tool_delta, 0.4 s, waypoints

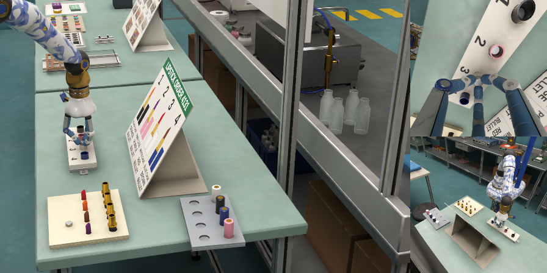R -370 829 1723, -1 100 0, 97 1 24, 13, tips 0 -15 146, 13 6 146, -13 7 146. Base. Camera 883, 0 43 90, 100 0 0

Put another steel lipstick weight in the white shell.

R500499501500500500504t500498500i502501500m498502500 B500500500
